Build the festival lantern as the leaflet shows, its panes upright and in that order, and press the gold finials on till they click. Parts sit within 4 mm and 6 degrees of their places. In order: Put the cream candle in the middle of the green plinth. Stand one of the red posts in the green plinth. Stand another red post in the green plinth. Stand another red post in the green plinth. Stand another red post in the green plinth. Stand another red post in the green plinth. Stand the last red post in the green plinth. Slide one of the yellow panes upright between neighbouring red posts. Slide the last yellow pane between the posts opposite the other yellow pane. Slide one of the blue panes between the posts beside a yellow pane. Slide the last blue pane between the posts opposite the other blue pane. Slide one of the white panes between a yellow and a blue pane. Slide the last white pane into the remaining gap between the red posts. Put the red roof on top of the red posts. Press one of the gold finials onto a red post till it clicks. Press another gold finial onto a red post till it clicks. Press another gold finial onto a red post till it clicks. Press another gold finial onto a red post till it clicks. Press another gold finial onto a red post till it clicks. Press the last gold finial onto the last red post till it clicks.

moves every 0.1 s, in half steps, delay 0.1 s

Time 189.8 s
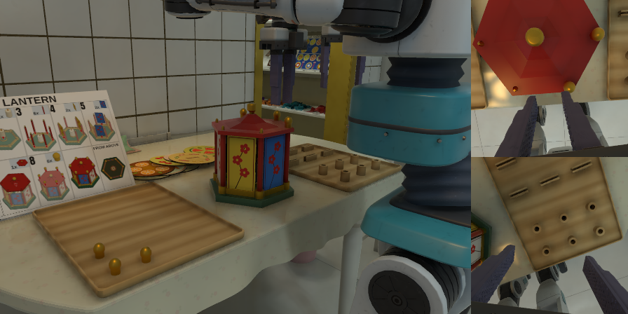C515 R582523536500600500598500519100e657462543 L530528484500600501571500571036e480471428

L433540424
L433544424
L434546426
L434548428e481516398
L434550428
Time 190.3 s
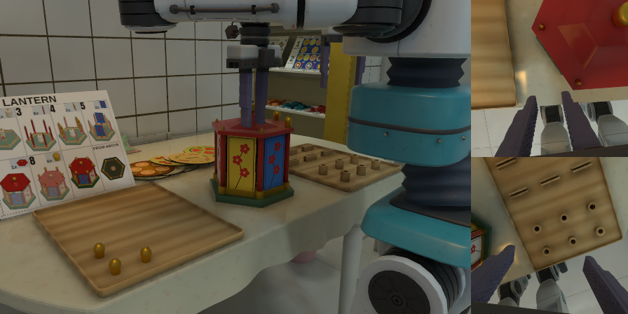C515 R582523536500600500598500519100e657462543 L511539463500600501571499571036e469479400

L435548430
L435550430
L435552430
L437552429
L437552429
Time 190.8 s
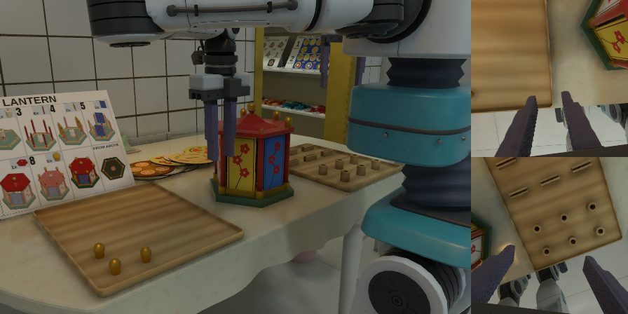C515 R582523536500600500598500519100e657463543 L493553443500600501571499571036e469484371

L434552428
L434552428
L435552430
L436552431
L438550431
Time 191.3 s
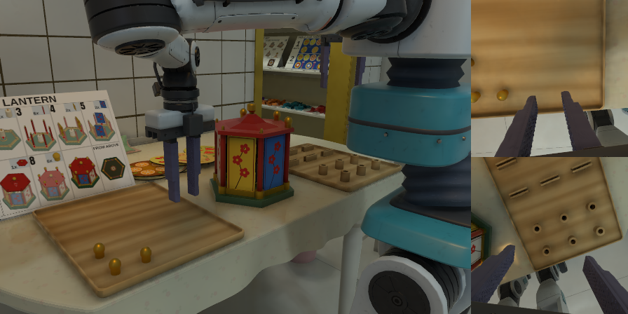C515 R582523536500600500598500519100e657463543 L474569421500600501571499571036e479484346

L441546436
L452536449
L468526464
L485514482
hold
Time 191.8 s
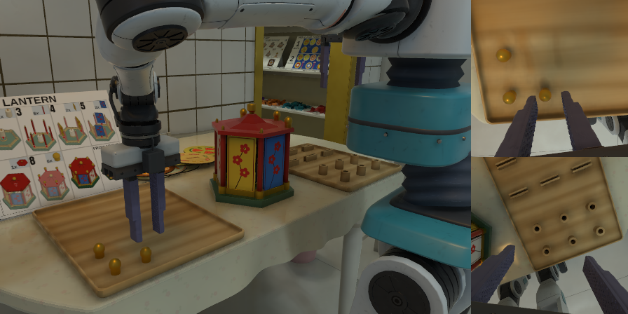C515 R582523536500600500598500519100e657462543 L462579407500600500571499571036e483483340

hold
L500498500
L500502500
L500522500
L500542500
L500544500
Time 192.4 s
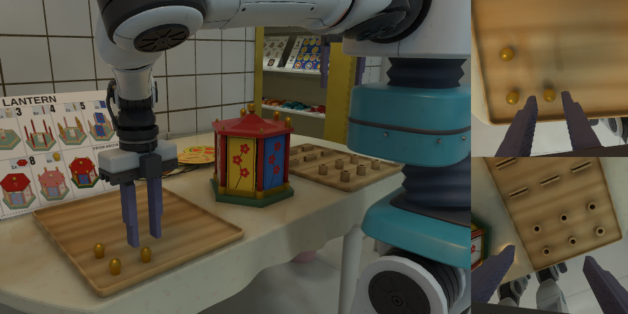C515 R582523536500600500598500519100e657462543 L461581407500600500571500571036e482483341

L500534500
L500518500
hold
hold
L500500500500500500464
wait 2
